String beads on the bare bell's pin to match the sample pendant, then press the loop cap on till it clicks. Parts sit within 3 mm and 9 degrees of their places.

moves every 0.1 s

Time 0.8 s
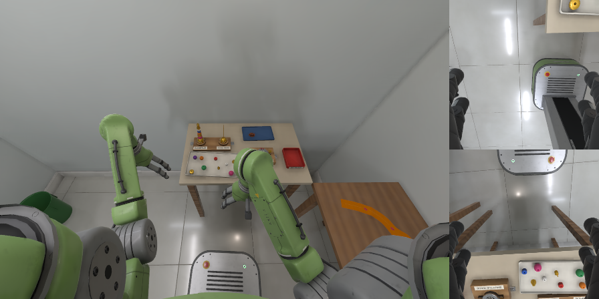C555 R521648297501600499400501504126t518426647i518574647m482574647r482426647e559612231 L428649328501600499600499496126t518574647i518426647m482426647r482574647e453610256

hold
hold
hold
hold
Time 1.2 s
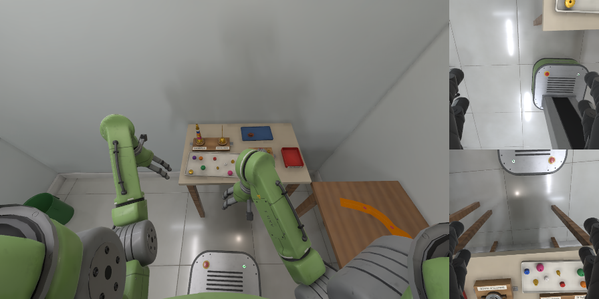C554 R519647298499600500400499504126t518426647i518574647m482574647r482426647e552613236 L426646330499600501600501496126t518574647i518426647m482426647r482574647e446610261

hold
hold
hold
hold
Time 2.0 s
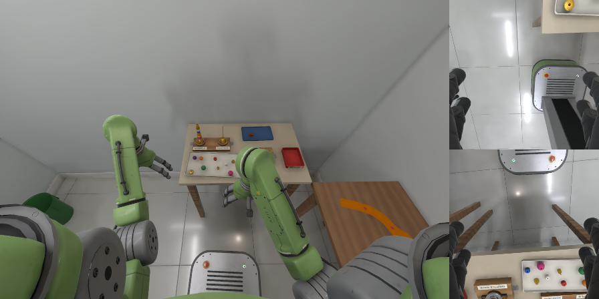C555 R522648301500600500400500506126t518426647i518574647m482574647r482426647e553612236 L429648330500600502600500495125t518570647i518430647m482430647r482570647e448611260

R521500527500509500500 L532511511507502498500t500488500i500512500m500512500r500488500
R528500532500512500500 L542513515510503498500t500491500i500511500m500511500r500489500
R532499532500514500500e496499511 L549512518513504498500t500494500i500511500m500511500r500489500e508525490
R533499528501516500500e497500520 L550510520515505498500t500495500i500511500m500511500r500489500e504515495
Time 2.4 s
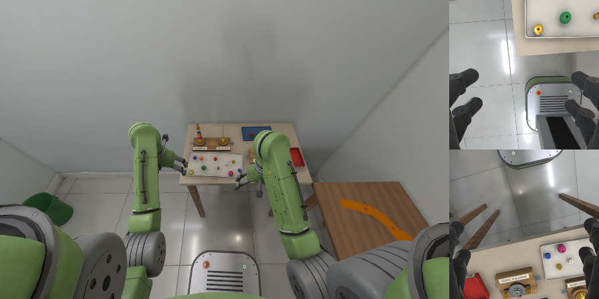C555 R534647313499600499403500525126t518426647i518574647m482574647r482426647e551611242 L448653337503598517600499490098t518558647i518444647m482444647r482556647e452618255

R534499524501517499500e499502511 L549507521516505497500t500495500i500511500m500511500r500489500e506521492
R534499521501516499500 L548505522516505497500t500494500i500511500m500511500r500489500
R534499517500516500500 L547502522516505496500t500493500i500511500m500511500r500489500
R536500513500516500500 L546501521516505496500t500492500i500510500m500510500r500490500
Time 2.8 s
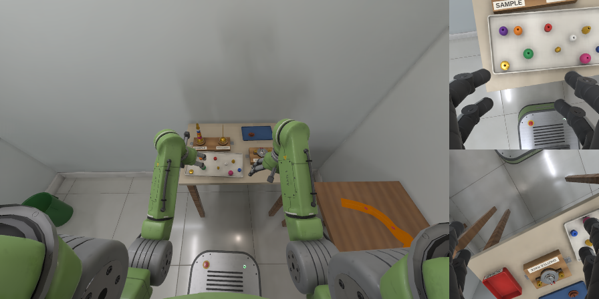C555 R549647323499600499412500548126t518426647i518574647m482574647r482426647e551610250 L469655348509592539598498483078t518551647i518457647m482457647r482543647e454625253

R538500508501516499500 L547500520516505497500t500491500i500505500m500505500r500495500
R539499503501516499500 L548498519516505497500t500491500i500504500m500504500r500496500
R542499498500516499500 L550498517516505497500t500491500
R544499494500516499500 L552497515516505497500t500495499i500513498m500513498r500487498
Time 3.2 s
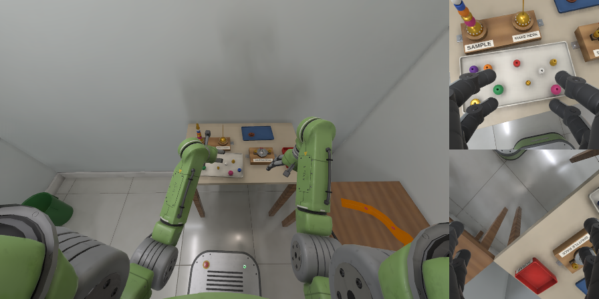C555 R567647324499600499426500568126t518426647i518574647m482574647r482426647e554610253 L490654357515580558597499475062t518540647i518462647m482462647r482538647e456630252

R544500491500515500500 L551498512514504497500t500499500i500501500m500501500r500499500
R542500490500513500500 L548499509512504497500t500499500
R533500490500509499500 L538500505509503498500
R522499492500505499500 L525501502505502499500i500497500m500497500r500503500
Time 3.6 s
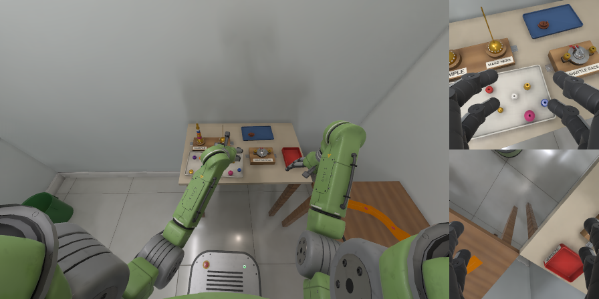C555 R583647320499600500439500579126t518426647i518574647m482574647r482426647e557611253 L509654360520570568596501470059t518539647i518463647m482463647r482537647e459632253

R511499495500503499500 L512501500502501499500
hold
hold
hold
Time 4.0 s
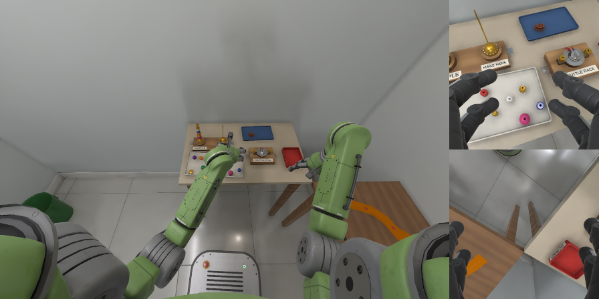C555 R585647319499600500440500580126t518426647i518574647m482574647r482426647e558611253 L511654361521570569595500470060t518538647i518462647m482462647r482538647e460632254

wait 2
L499499499
R498499499
hold
L499499499
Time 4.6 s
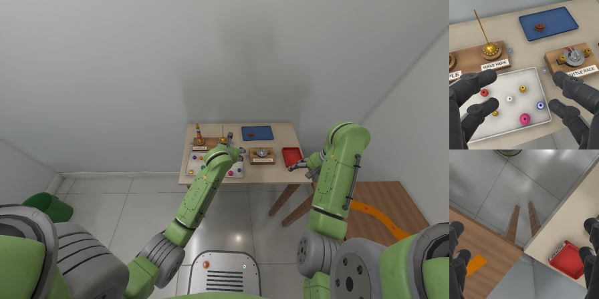C555 R584647319500600499440500580126t518426647i518574647m482574647r482426647e557611253 L511654361521570569595500470060t518538647i518462647m482462647r482538647e460632254

hold
hold
R500501499 L499501499
R500508499 L499507499e500511500
R500516499 L499516499e500520501
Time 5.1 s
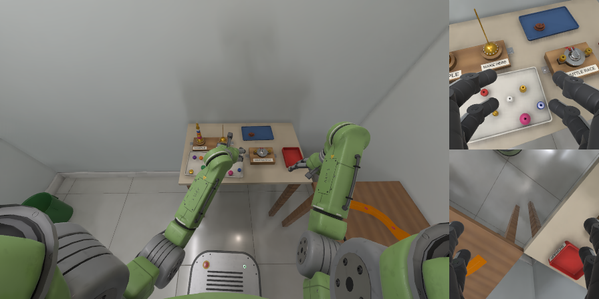C555 R584647319500600500440500580126t518426647i518574647m482574647r482426647e558611253 L510654361521569569595500470060t518538647i518462647m482462647r482538647e460632254

R499523499e500525501 L500523499e500526501
R499525499e500528501 L500526500e500526500
R499527499e500528500 L499527499e500526499
R500525499e500525500 L499525499e500524499
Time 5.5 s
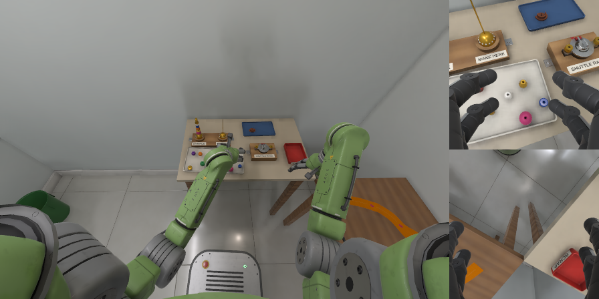C555 R584648319499600499440500580126t518426647i518574647m482574647r482426647e558612253 L510655361521570569595500470060t518538647i518462647m482462647r482538647e460633254

R500519499e500521501 L500519499e500522501
R500511499e500513501 L500511499e501515501
hold
hold
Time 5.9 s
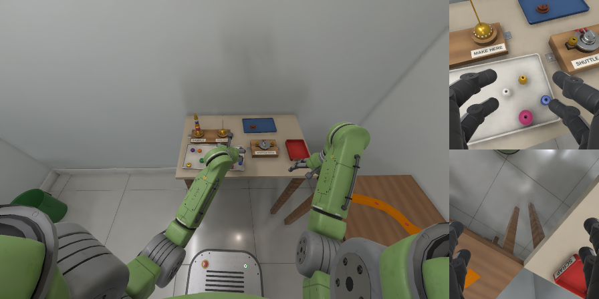C555 R585647319500600499440500580126t518426647i518574647m482574647r482426647e558612253 L511654361521570569595500470060t518538647i518462647m482462647r482538647e460633254

L499500499
R499500499
hold
L499502498501498500500t500495500i500504500m500504500r500495500
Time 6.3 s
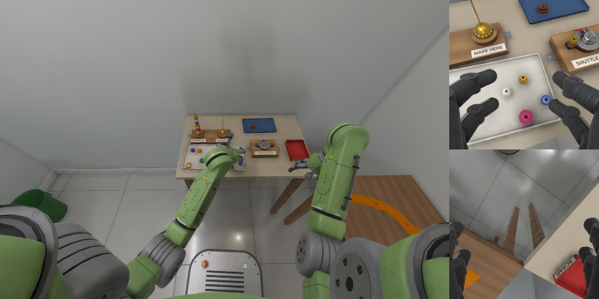C555 R584648319499600499440500580126t518426647i518574647m482574647r482426647e558612253 L510655361521569569596500470060t518538647i518462647m482462647r482538647e460633254

L500509497503495499500t500490500i500510500m500510500r500490500
L500515495505491499500t500488500i500512500m500512500r500488500
L499518494506487500500t500494499i500509499m500509499r500491499
L500518494506486499500t500499500i500501500m500501500r500499500
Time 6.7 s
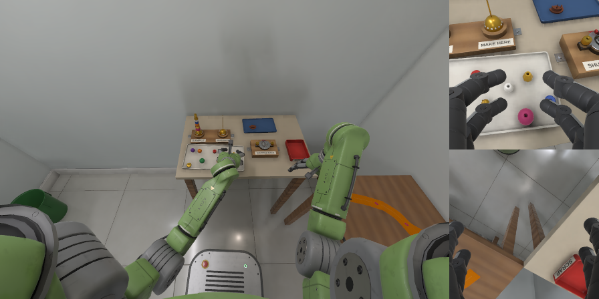C555 R584648319500600499440500580126t518426647i518574647m482574647r482426647e558612253 L510661359511564576599501485038t518527646i518473646m482473646r482527646e459635251

L501517495507486499500t500498500i500502500m500502500r500498500
L500517495507487499500t500487497i500516496m500516496r500484496
L500515495505490499500t500499500i500501500m500501500r500499500
L500513496503494500500t500501500i500500501m500500501r500501500
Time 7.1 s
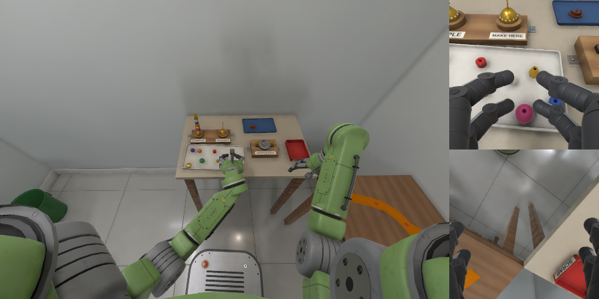C555 R584648319500600499440500580126t518426647i518574647m482574647r482426647e558612253 L510668358498558582600500502026t518522646i518480645m482480645r482520645e459637249

L500506498t500505502i500494502m500494502
Lr500503501
L499500499i500499500m500499500
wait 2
L500508499
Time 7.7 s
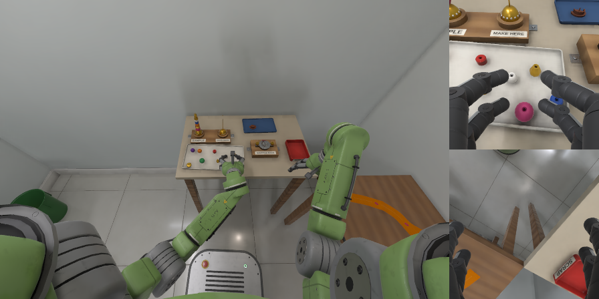C555 R584648319499600499440500580126t518426647i518574647m482574647r482426647e558612253 L510669358497557582600501503034t518525647i518475647m482475647r482525647e460638249

L500515498
L500516498
L500513499
L500507499
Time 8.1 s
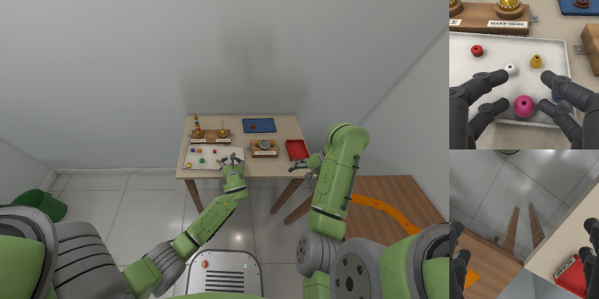C555 R584648319499600499440500580126t518426647i518574647m482574647r482426647e558612253 L510676357497557582600501503034t518525647i518475647m482475647r482525647e460639249

hold
hold
hold
L499500500t500493500i500506500m500506500r500494500
L499501500t500488500i500511500m500511500r500489500
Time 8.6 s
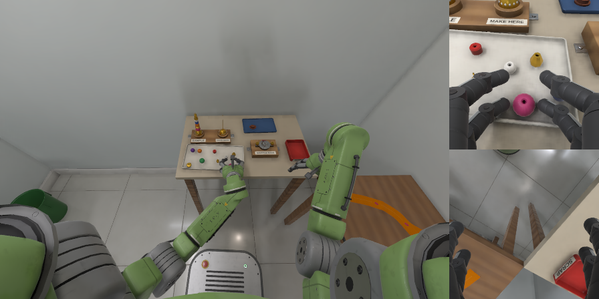C555 R584648319499600499440500580126t518426647i518574647m482574647r482426647e558612253 L510677357497557582600501503029t518522647i518477647m482477647r482523647e460639249

Lt500487500i500512500m500512500r500488500
Lt500497499i500503499m500503499r500497499
L500500499t500500498i500502498m500505497r500496497
Lr500496497
